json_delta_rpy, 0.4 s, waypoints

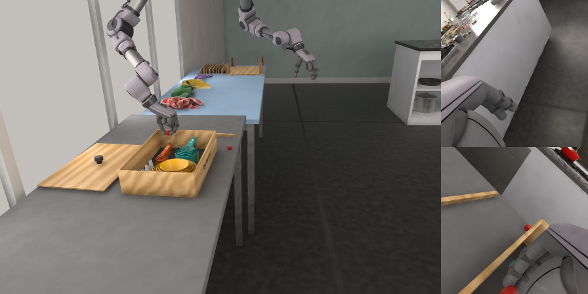R 249 -420 95, 0 0 -100, 57 82 0, 11, tips 14 32 124, 21 59 126, 5 58 125, -12 42 57, -28 39 52. L 331 400 211, 0 0 -100, -100 0 0, 96, tips 15 10 123, 26 -104 125, 5 -104 125, -11 -40 66, -27 -38 59. Base. Camera 1408 -1127 573, -70 60 -38, 66 75 -4

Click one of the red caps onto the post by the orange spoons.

{"right": {"position": {"x": 0.0, "y": 0.0, "z": -6.0}, "grip": 0.00, "thumb": {"thumb_x": 1.1, "thumb_y": 8.3, "thumb_z": -2.0}, "index": {"index_x": 0.0, "index_y": -4.5, "index_z": -1.3}, "middle": {"middle_x": 0.0, "middle_y": -2.7, "middle_z": -1.6}, "ring": {"ring_x": 0.2, "ring_y": -0.9, "ring_z": 0.6}, "little": {"little_x": 0.4, "little_y": -0.8, "little_z": 0.6}}, "left": {"position": {"x": -0.5, "y": -0.2, "z": -0.2}, "rotation": {"roll": 0.0, "pitch": -0.3, "yaw": -0.3}, "thumb": {"thumb_x": 0.1, "thumb_y": 0.5, "thumb_z": 0.1}, "index": {"index_x": -0.4, "index_y": -0.1, "index_z": 0.4}, "middle": {"middle_x": 0.0, "middle_y": 0.7, "middle_z": 0.0}, "ring": {"ring_x": 0.0, "ring_y": 0.0, "ring_z": 0.1}, "little": {"little_x": -0.1, "little_y": 0.0, "little_z": 0.1}}, "base": {"forward": 0.4, "left": -0.3, "turn_left": 0.0}}
